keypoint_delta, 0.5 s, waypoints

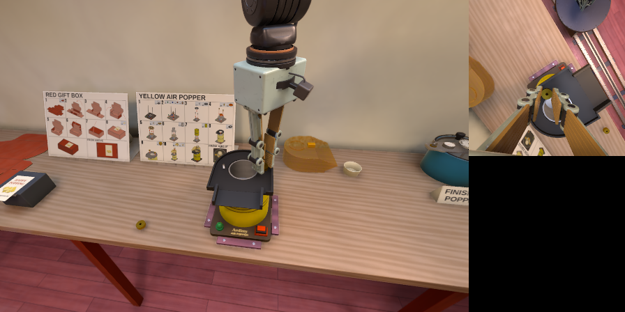R 63 345 413, 0 100 0, -76 0 -65, 24. Base. Camera 545, -2 62 78, 100 3 0

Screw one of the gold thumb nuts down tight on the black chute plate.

R500500500511500509488500490
